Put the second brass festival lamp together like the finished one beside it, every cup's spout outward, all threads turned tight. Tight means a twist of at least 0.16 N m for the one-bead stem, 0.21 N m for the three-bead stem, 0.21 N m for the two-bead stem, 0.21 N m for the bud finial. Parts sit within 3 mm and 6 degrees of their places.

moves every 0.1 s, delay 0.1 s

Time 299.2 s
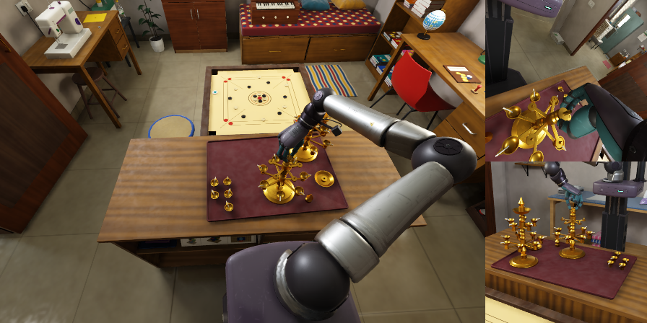C555 R544660371500600500412500452019t515529624i524564625m506563625r490543556l478541551e603587311 E494554

R501499498500528500500
R501499498501528500500
R500499498501527500500
R500499498501527500500
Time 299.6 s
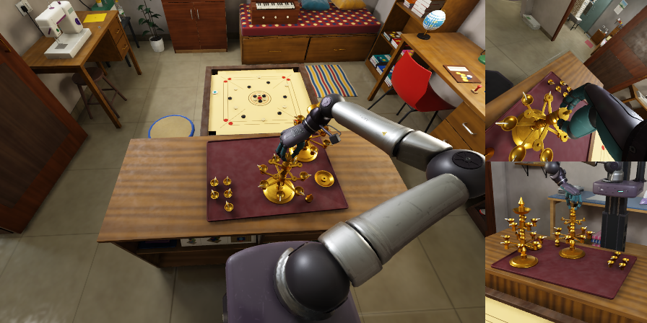C555 R544660371500600499402500481019t515529624i524564625m506563625r490543556l478541551e608587303 E494554

R500499498501527500500
R500499498501527500500e505487478
R501499498501527500500e507493478
R500499498501527500500
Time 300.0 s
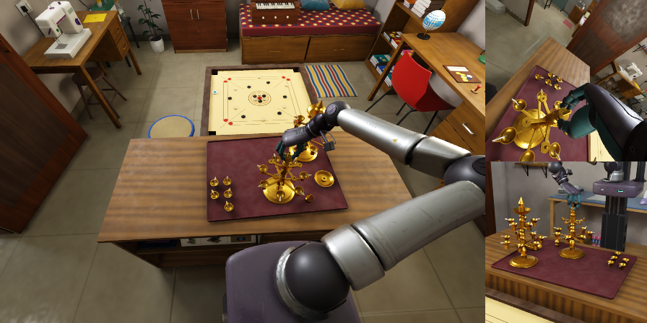C555 R544660371500600499401500512019t515529624i524564625m506563625r490543556l478541551e610582296 E494554

R500499498501528500500
R500499498501528500500
R500499498500527500500
R500499498500527500500
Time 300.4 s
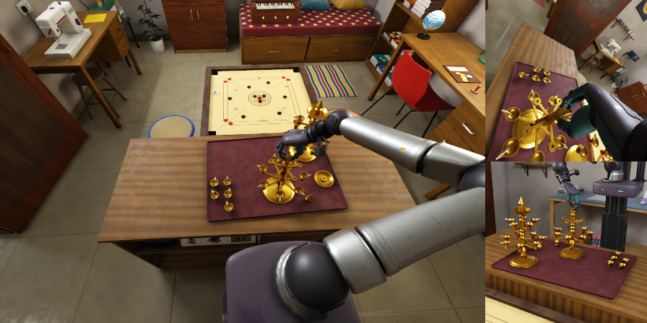C555 R544660371499600500410500543019t515529624i524564625m506563625r490543556l478541551e610577290 E494554

R500499498500530499500
R499499498500535499500
R499500498501538499500
R499500498501538499500
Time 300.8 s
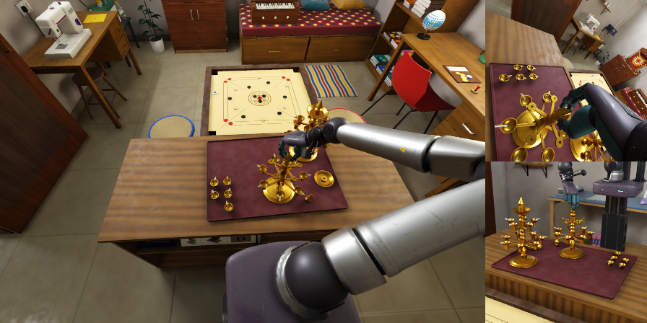C555 R544660371500600499429500571019t515529624i524564625m506563625r490543556l478541551e602562289 E494554

R500499498501532500500
R501498499501520500500
hold
R500499499500500500500
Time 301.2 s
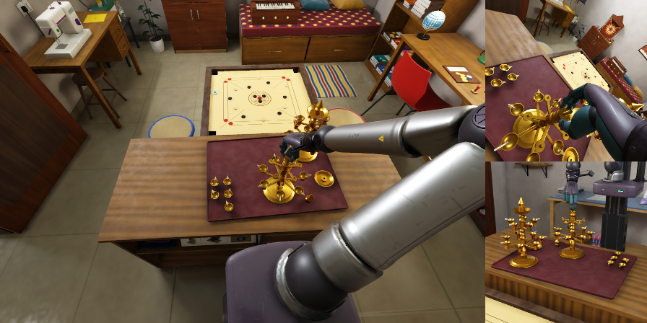C555 R544660371499600500459500591019t512529623i524563625m506563625r490543556l478541551e582544293 E494554

hold
hold
Rt511532487
hold
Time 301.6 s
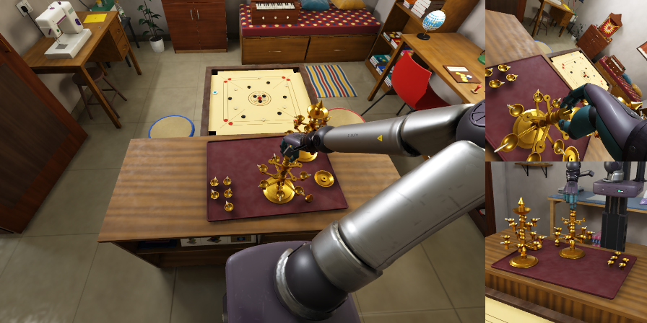C555 R544660371499600500459500591019t512529624i524563625m506563625r490543556l478541551e582544293 E494554

Rt510529489i497486495m499485493
Rt504514496i499494498m500493497
R500499498500500499500t500499500i500501500m500501500
R499500498500487499500t500498500i500503500m500503500
R499500498500470499500t500496500i500504500m500504500e562550488
R501499499500454500500t504513498i499495499m500494498r500498509l501498508
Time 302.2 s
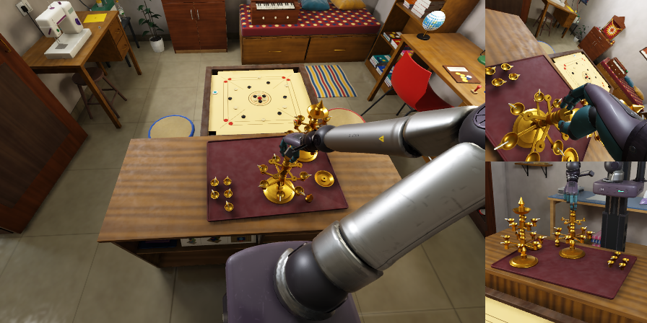C555 R544661371500600499452501588025t512526624i524565625m506566625r490543556l478541551e584545292 E494554

R503497500501445501500t505527493i498487497m500487496r500498507l501498506
R503496501501449501500t506537485i497482494m499482492r500500502l500500502
R501497501501466501500t502535485m499482492r500500497l500500498
R500497500t498533485i498483493r500500497l500500498
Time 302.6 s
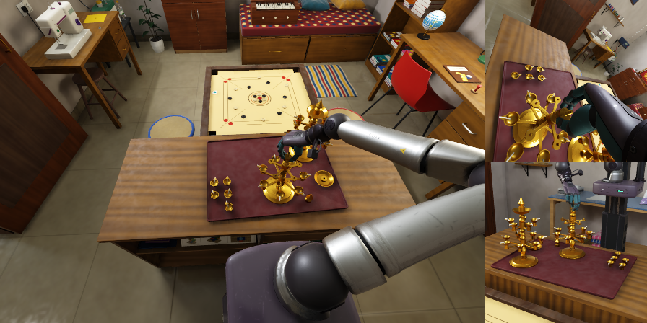C555 R543661371500600500412501548018t520531624i523564625m505564625r490541561l479540555e608572290 E494554

Rt494532486r500500497l500501498
Rl500501498
Rt493532486i497483494r500501498l500501498
hold
Rt492532485r499501498l500501498
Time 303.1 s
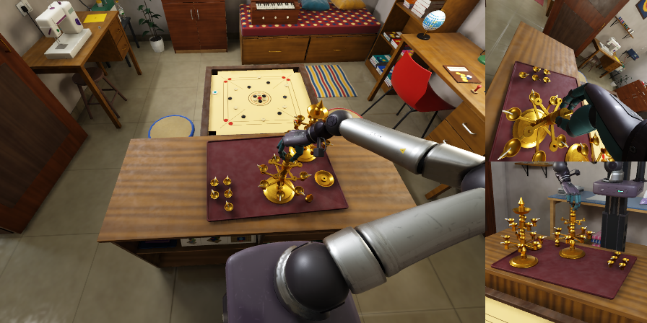C555 R544661371500600500409500541017t521531624i524563625m504564625r490542557l478541552e611578291 E494554

hold
R500497501501500500500t491532485r499501499
hold
hold
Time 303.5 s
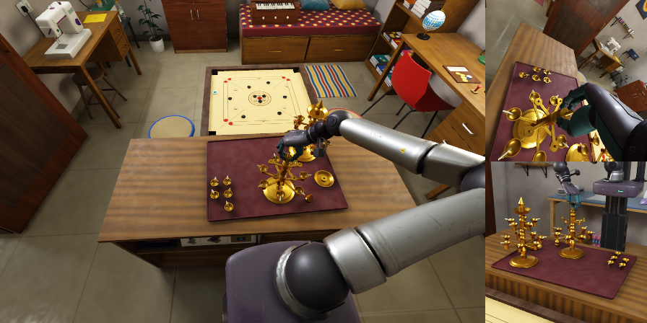C555 R544661371500600500409500540017t518531624i524563625m504565625r490542556l478542551e611578291 E494554

R500497502501506500500t492532485i498485494m501482491
R500497502500511500500
R500497502500516500500
R500497502501517500500t494532485i497487495
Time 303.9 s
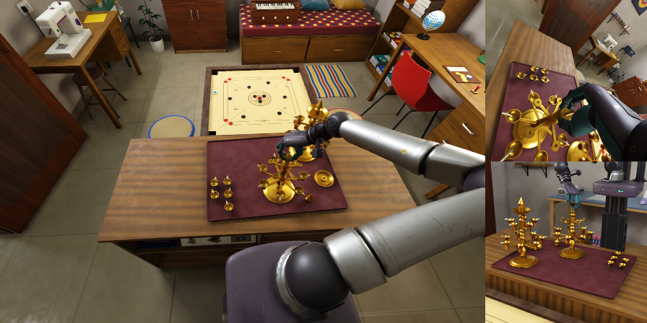C555 R544661371500600500412500547018t515531624i525561624m505566626r489543556l478542551e611577290 E494554

R500497502501518500500
R500497503501517499500
R501497503
hold
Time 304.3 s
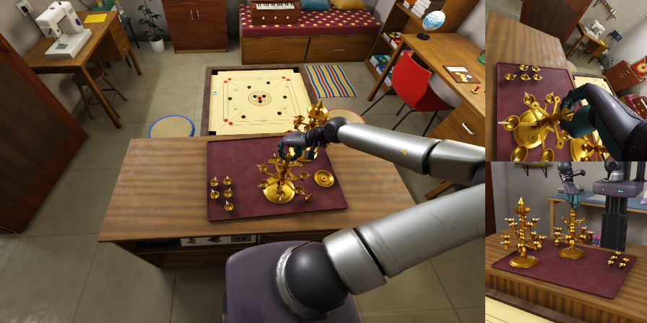C555 R544661370500600500422500563018t510531624i525560624m505567626r489543556l478542551e607569289 E494554

R501497503501503500500
Rt501532486i497490496m500479490
hold
hold
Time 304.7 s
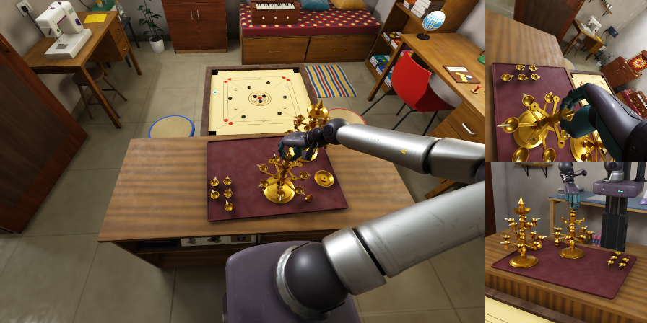C555 R543661370500600500424500565018t509531624i524560624m505567626r489543556l478542551e605566289 E494554

R500500500500500500500
hold
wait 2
R500500500500500500500t503532486i498489496
hold
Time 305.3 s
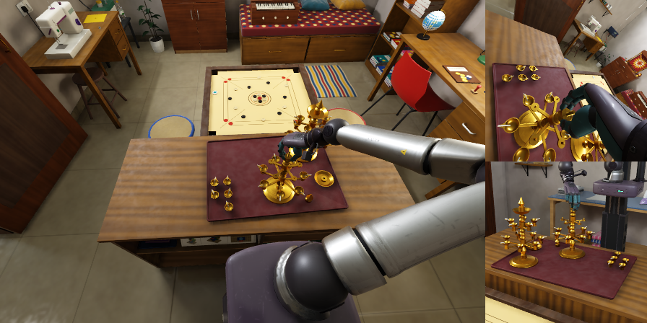C555 R543661370499600500424500565017t509531623i524560624m505567626r489543556l478542551e606566288 E494554

hold
hold
Rt504532486m500478490
R500500499
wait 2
Rt505532486
R500499500t503520493i498494498m500486495
R501497503t500504499i500499499m500497499
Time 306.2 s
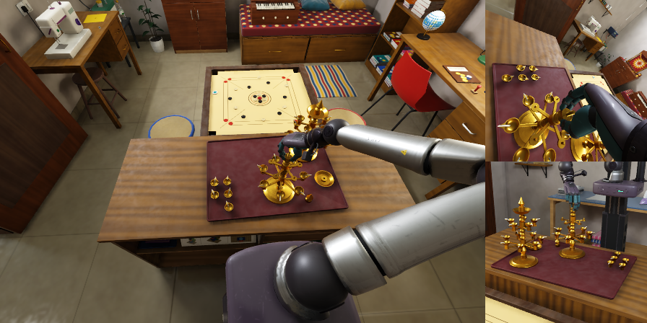C555 R543661370499600500424500565017t509531624i524559624m506567626r489543556l478542551e606566288 E494554

R502496504500501499500t500498500i500502500m500502500
R502496504t499497500i500503500m500504500
Rt500493500i500507501m500507500r500499501l500499501
Rt503493500i500508501m500504500r501497503
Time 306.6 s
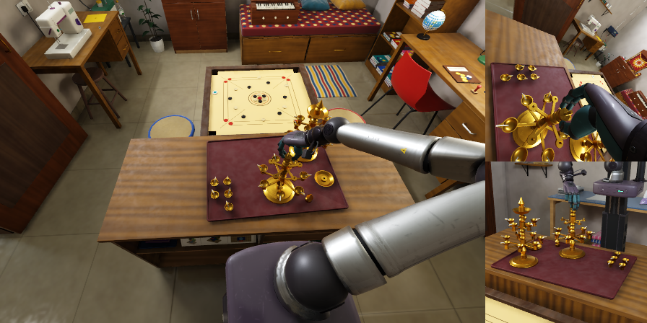C555 R544660371500600500425500566025t509527624i525564625m506570626r489543556l478542551e605566288 E494554

Rt504495500i499508500m500500499r500498506l501498505
Rt504499500i499504500l501499504
R499500498500491500500i499501500r500500503l501499506
R499500499500471500500r500500502
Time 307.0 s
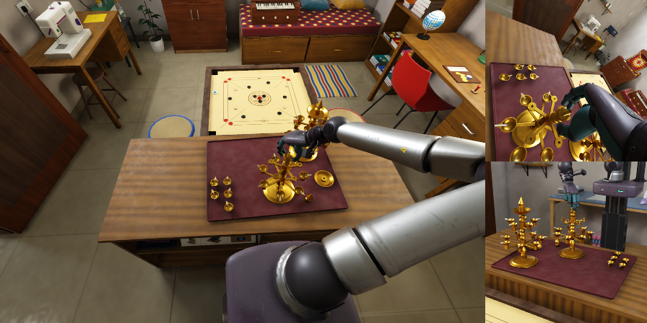C555 R544660371500600500424500565036t514521624i524572625m506572625r490540562l478540555e605566288 E494554

R500500499500451500500r500500502l501499503
R501500500500438500500r500500502l500500502
R500499499500433501500r500500502
R499499499500431501500r500500502
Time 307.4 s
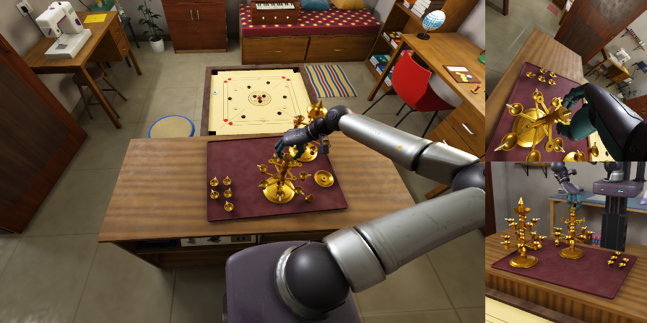C555 R544660371501600500401501517035t514522624i523572625m506572625r490540564l479539559e611582293 E494554

R498499499500431500500
R499499499500431500500
R499499499500431500500
R499499499499431499500
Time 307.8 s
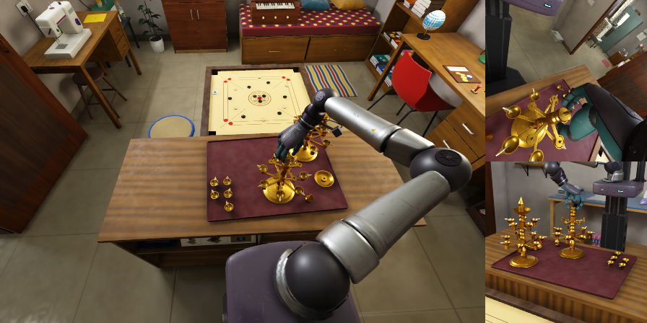C555 R544660371499600501419500441035t514522624i523572625m506572625r490540566l478539560e606594311 E494554

R499499499499431499500e459495543
R499499499500431499500e454472536
R499498499500431499500t501504500i500496500m500496500e448450527
R499498499500431499500e444438519
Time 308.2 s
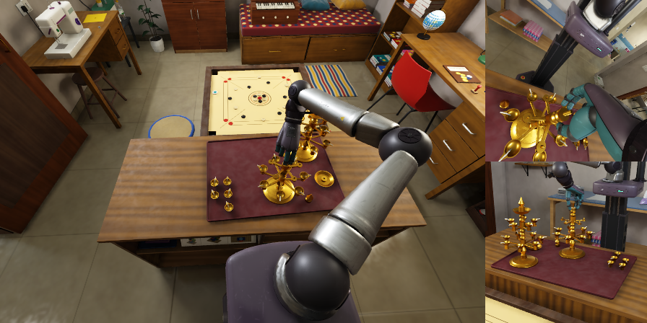C555 R544661371499600500486500401035t514522624i523572625m506571625r490540566l478539560e593593325 E494554

R499497499500440499500i500496500m500496500e452446510
R500498499500460499500t500503500i500496500m500496500
Rt500503500i500496500m500496500
Ri500496500m500496500
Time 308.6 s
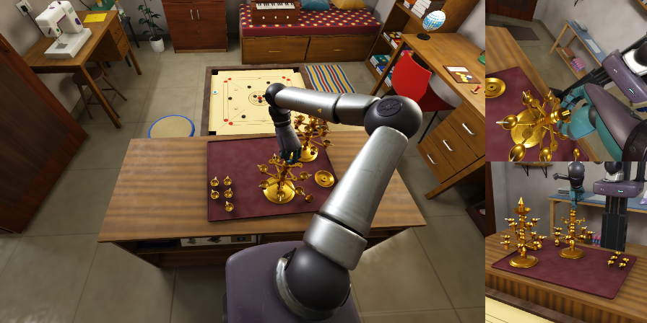C555 R544660371500600500547500411025t515526624i523566625m506566625r490540566l478539560e578575330 E494554

Rt500498500i500501500m500496500
Rt501508498i500496499m500497499l501500499
Rt502521494i499490497m500492496r500500497l501500497
Rt502523493i498488497m500490496
Rt502522493i498488496m500489495r500500497l501500497
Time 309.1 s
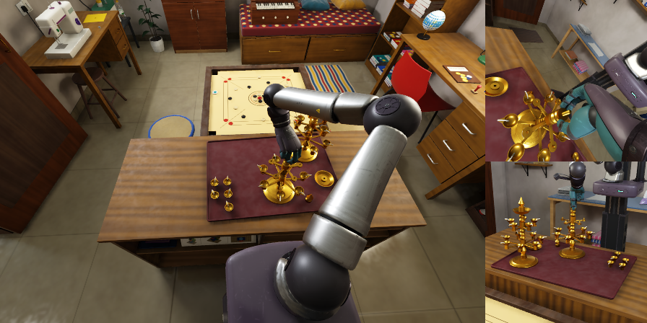C555 R544660371500600500549500413021t515528624i524565625m506563625r490540565l479539559e577574330 E494554

R501499499r500500497l501500498
Rl500500498
Rm499490496r500500497l500500498
R501499499500501500500
R501499499500511500500r500501497l500501498
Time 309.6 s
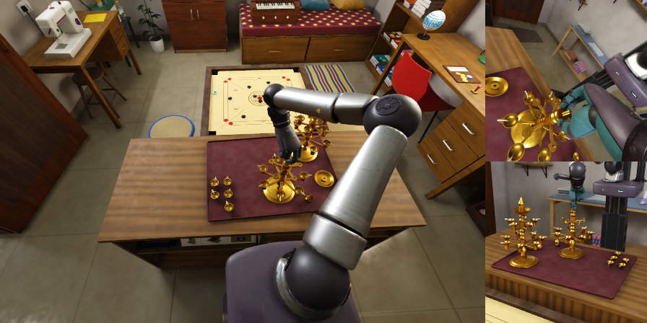C555 R544660371500600500549500413020t515529624i524564625m506563625r490540560l479539554e577574330 E494554

R501499499500524500500
R500499499500535500500t503523492i498488496m500489495r500501498l500501498
R500499499500540500500t505525491i498487496m500488495r500501499
R500499499500542500500t507528490i498486496m500486494r500501499l500501499
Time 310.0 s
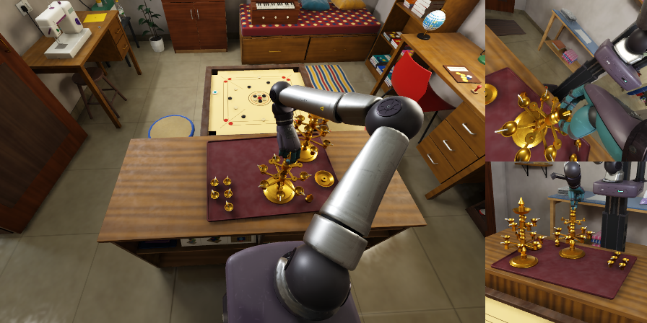C555 R544660371500600500523500403020t512529624i524563625m506563625r490541557l478541552e578575329 E494554

R500499499500542501500t508531488i498485495m499484493r500501499l500501499
R500499499500535501500r499501499
R500499499500500500500t512531488r499501499
Rt514531488r500501499
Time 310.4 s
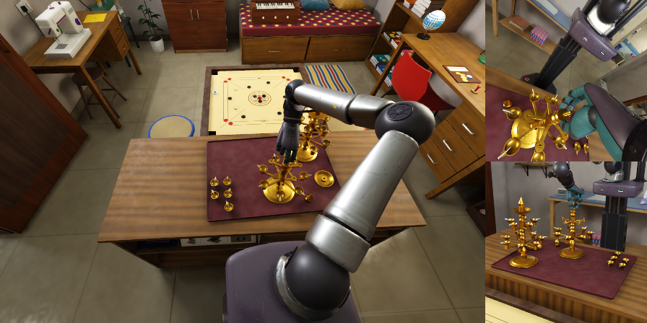C555 R544660371500600500480500402018t508530623i525562625m505564625r490542556l478542551e583576327 E494554

hold
hold
Rt512531487i496484494
hold
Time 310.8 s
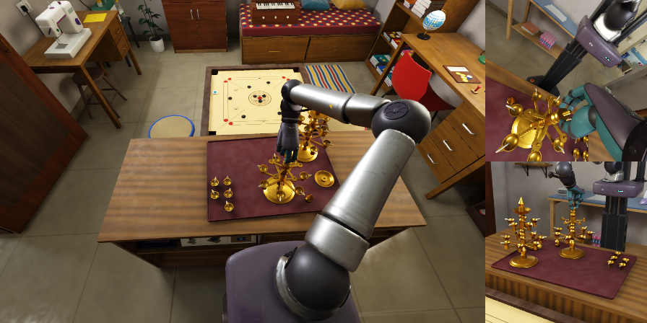C555 R544660371500600500493500400018t511530624i525563625m505563625r490543556l478542551e581576328 E494554

R500500499500503500500t513532486
R500500498500508500500
R500499498500512500500
R500499498500515500500
R500499499500512500500t514533486
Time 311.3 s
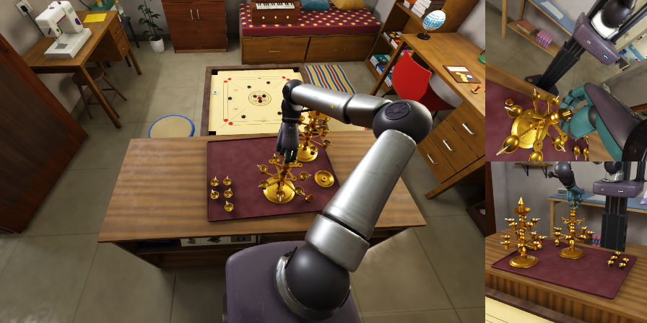C555 R544660371500600500487500401018t511530624i525563625m505563625r490543556l478542551e582576327 E494554

R500499499500508500500
hold
Rt515533485i496483493
hold
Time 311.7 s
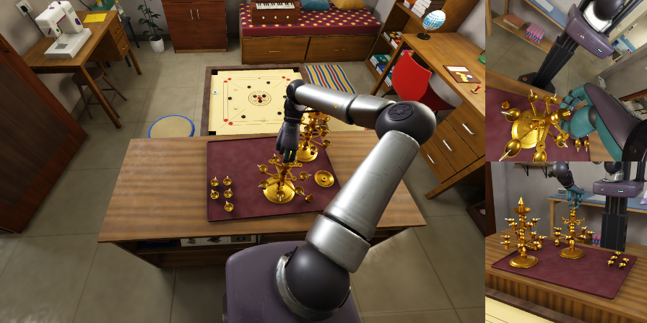C555 R544660371500600500478500403018t511530624i525563625m505563625r490543556l478542551e583576326 E494554

hold
Rt512524492i497487496m500489495
Rt504507499i499496499m500497499
Rt500499500i500501500m500501500
Rt500497500i500503500m500503500
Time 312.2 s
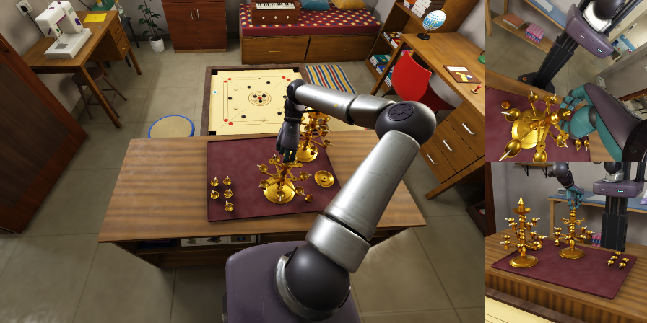C555 R544660371500600500477500403019t510529624i524563625m505563625r490543556l478542551e583576326 E494554

Rt501495500i500505500m500505500r500500501
Rt504488500i500512500m501512500r500497503l500499501
Rt504491500i499509500m501509500r500498506l501498505
Rt503495500r500499504l500499504
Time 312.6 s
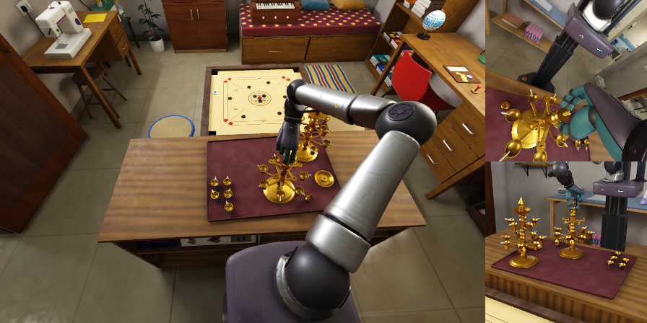C555 R544660371500600500477500403033t511523624i525570625m505570625r490542557l478541551e583576326 E494554

Rt502500500r500500506l500499502
Rr500501504l501499504
Rl501499504
Rr500500502
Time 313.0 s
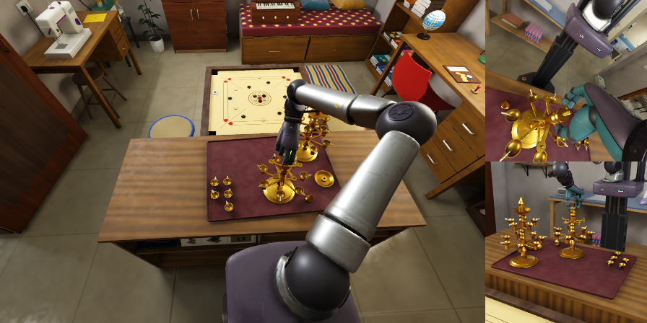C555 R544660371500600500476500403043t515518624i524576625m506576625r490540564l478539556e583576326 E494554

Rm501500500
Rl500500501
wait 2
R497490500500503500500t500501500i500499500
R492482503499508499500t501506500i500497500m500497500r500500499l500500499
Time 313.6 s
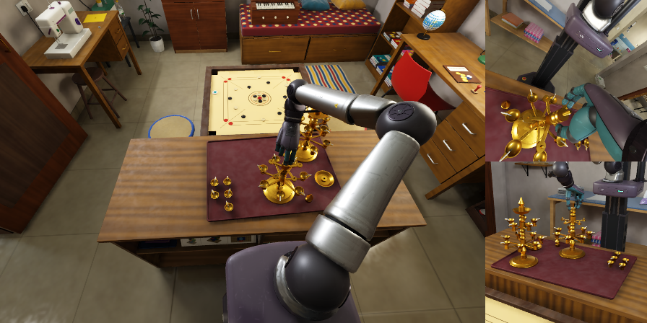C555 R544660371500600500476500403042t515518624i524576625m507575625r490540566l479539560e583576326 E494554

R479483509498518499500t500502500i500499500m500499500r499500500l501500500
R466494515497528498500t500499500l501500500e493512512
R458511519496536498500i500501500r500500501l500500501e500532516
R457526520495539498500e508549516
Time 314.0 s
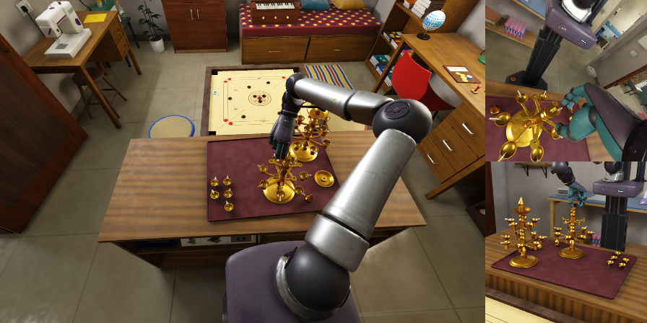C555 R537656375502600497455498410039t515520624i524574625m507574625r490540566l479539559e581575328 E494554

R465541517495536499500e515561512
R474552512496531500500e516562508
R485560507497525501500
R492561503498519501500
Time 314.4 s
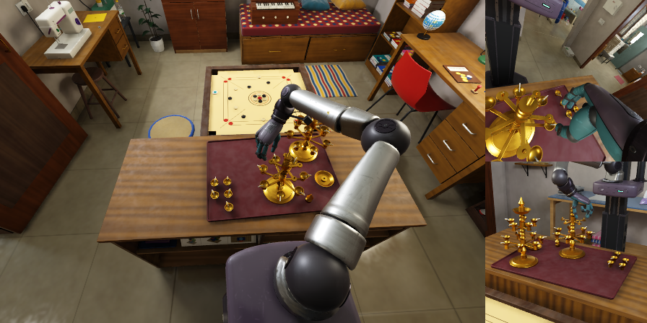C555 R525670380501600490424494435040t515519624i524575625m507574625r490540566l479539560e585593332 E494554

R497553500499514501500
R499541499500509500500
R500525499
hold
